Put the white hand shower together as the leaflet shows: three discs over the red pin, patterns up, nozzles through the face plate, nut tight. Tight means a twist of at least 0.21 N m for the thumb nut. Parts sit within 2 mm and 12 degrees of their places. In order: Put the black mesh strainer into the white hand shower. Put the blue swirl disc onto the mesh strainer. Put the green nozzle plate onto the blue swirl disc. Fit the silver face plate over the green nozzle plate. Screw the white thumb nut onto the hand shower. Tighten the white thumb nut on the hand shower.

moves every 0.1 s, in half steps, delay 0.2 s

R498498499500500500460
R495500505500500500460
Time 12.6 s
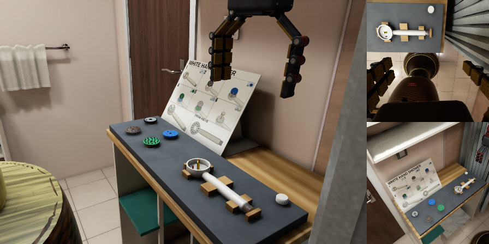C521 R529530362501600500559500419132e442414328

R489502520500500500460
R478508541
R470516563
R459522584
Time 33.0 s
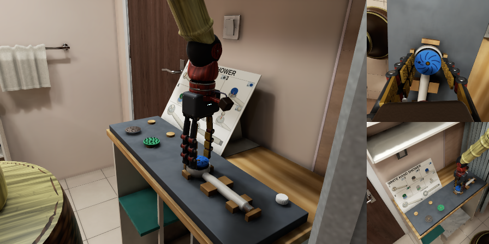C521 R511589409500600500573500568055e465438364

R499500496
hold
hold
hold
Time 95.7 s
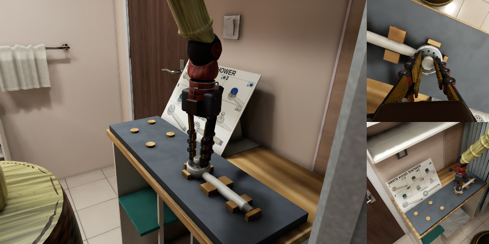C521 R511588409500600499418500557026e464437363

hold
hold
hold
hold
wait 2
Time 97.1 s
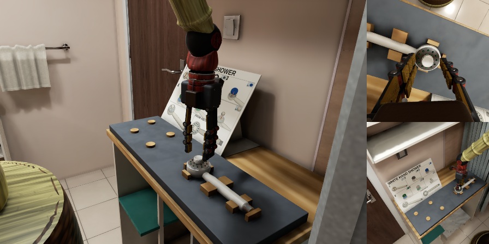C521 R510575407500600500418500558050e457430356

R465424464
R473450472
R487478485
R496492495501500502500
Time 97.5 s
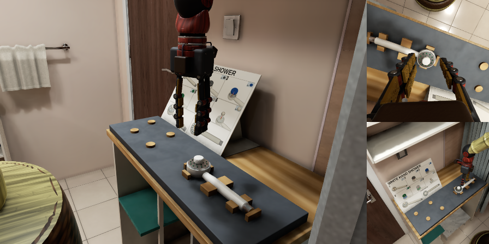C521 R503559401501600500418500558050e446421345

hold
R499496496
hold
hold
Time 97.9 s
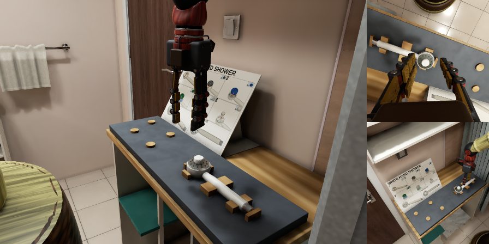C521 R503559401500600500418500557050e446421345

hold
hold
hold
R499496496
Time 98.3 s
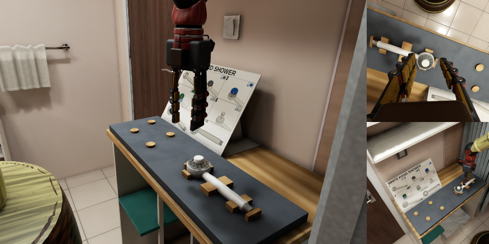C521 R502558400500600500418500558050e446421345

hold
hold
hold
hold
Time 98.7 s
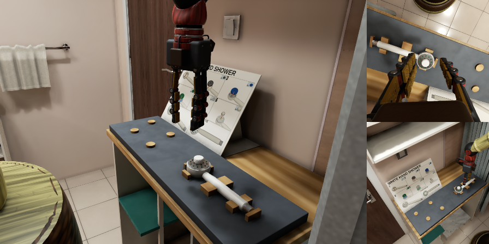C521 R502558400500600500418500558050e446421344

hold
hold
hold
hold
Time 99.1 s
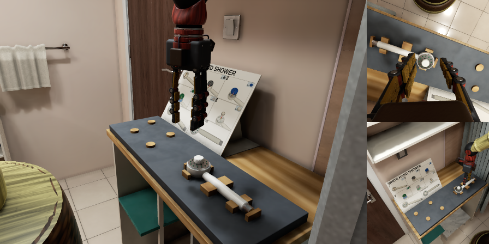C521 R502558400500600500418500558050e446421344

hold
hold
hold
hold
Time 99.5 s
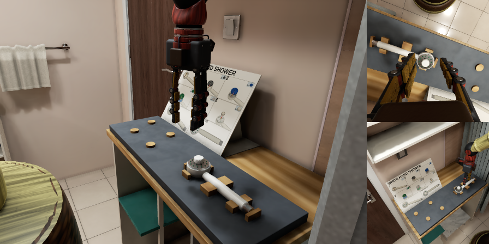C521 R502558400500600500418500558050e446421344

done
